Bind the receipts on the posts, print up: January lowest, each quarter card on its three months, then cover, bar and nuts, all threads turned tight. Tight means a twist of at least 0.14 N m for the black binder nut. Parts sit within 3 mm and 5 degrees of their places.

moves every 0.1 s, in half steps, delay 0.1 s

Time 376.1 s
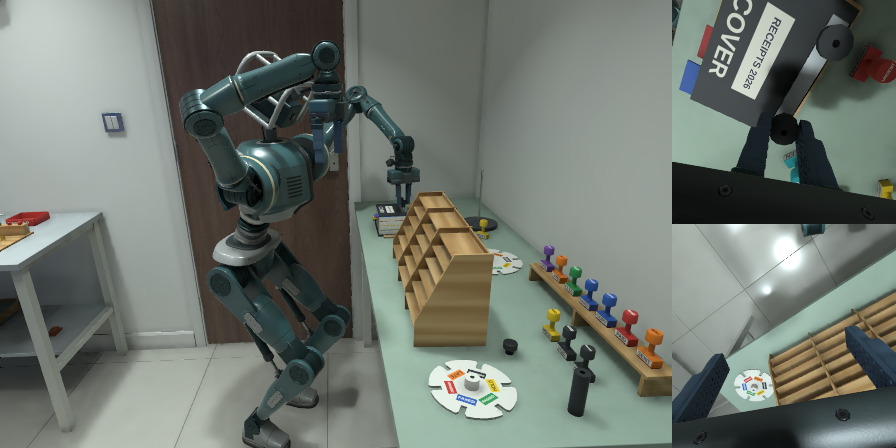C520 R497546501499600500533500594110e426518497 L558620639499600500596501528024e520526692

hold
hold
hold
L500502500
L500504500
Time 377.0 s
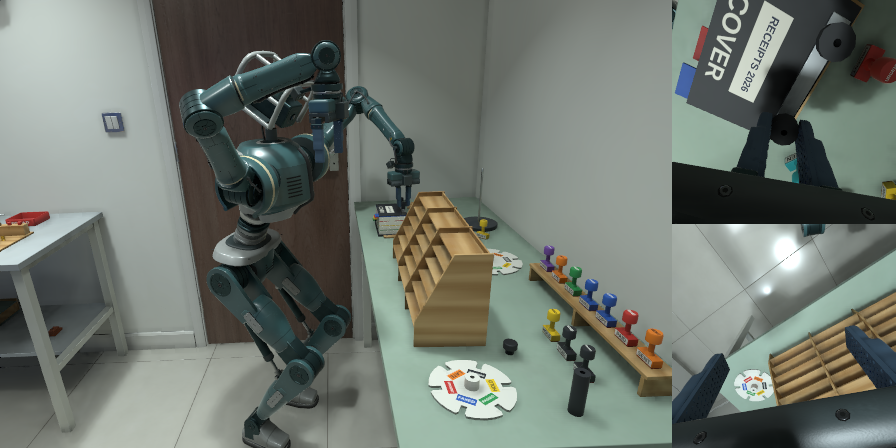C520 R497546501499600500533500594110e426518497 L558621639500600500597500523024e521527692

L500500500500606500500
L500500500500608500500
L500500500502608499500
L500500500501608497500e506528520
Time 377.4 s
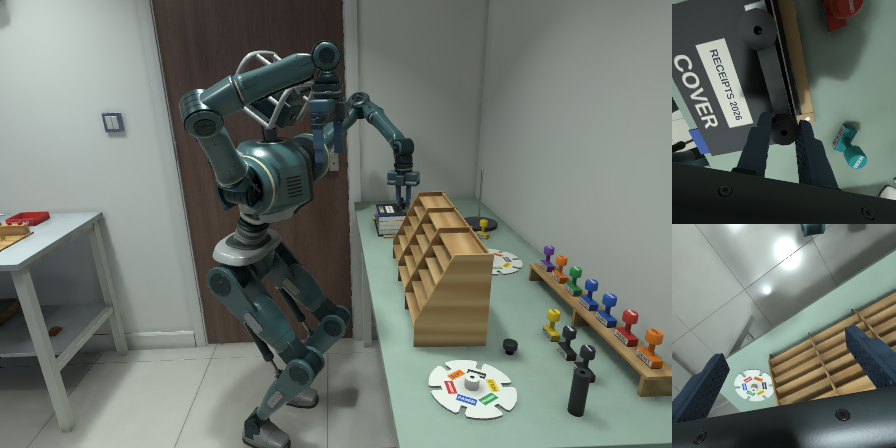C520 R497546501499600500533500594110e426518496 L558622639499600500586500449023e522532696

L500500500501608497500
L500500500502610499500
L500500500502610499500
L500500500500608500500e503524514
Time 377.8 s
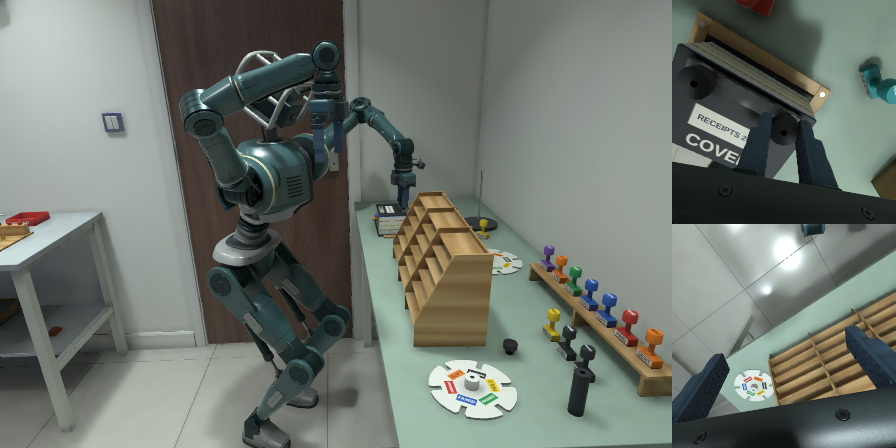C520 R497546501499600500533500594110e426518496 L558622639500600500512500401023e524538700

L500500500502608499500
L500500500501610497500
L500500500502610499500
L500500500502608499500e505518509
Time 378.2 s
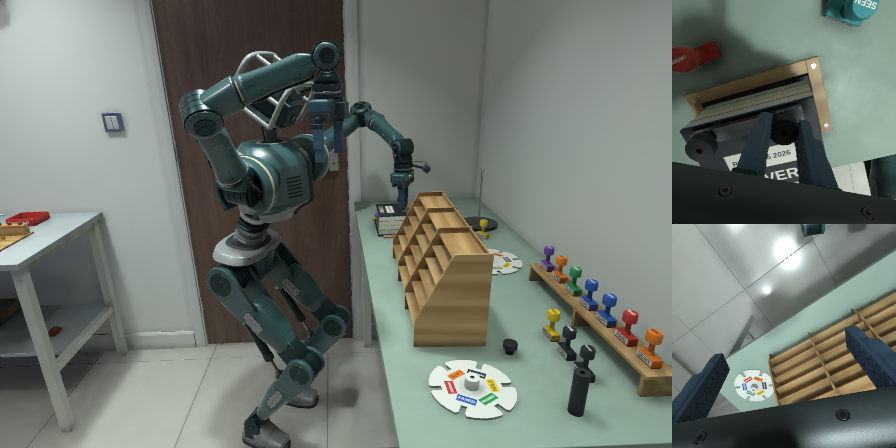C520 R497546501499600500533500594110e426518497 L558622639500600500445500417023e524541702

L500500500502608499500
L500500500504610498500
L500500500504610498500
L501500502502608499500e502518508
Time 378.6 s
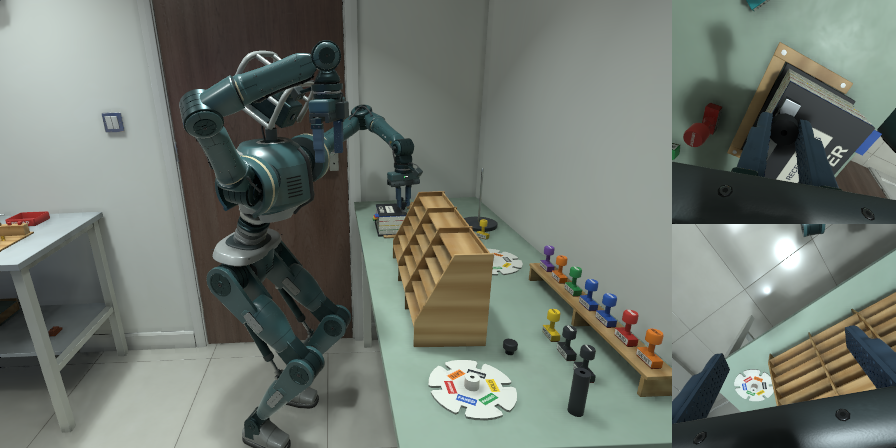C520 R497546501499600500533500594110e426518497 L558622639500600500400500492023e525545703

L501500502502608499500
L500500500503610496500
L500500500503610496500
L500500500502610499500e503514505
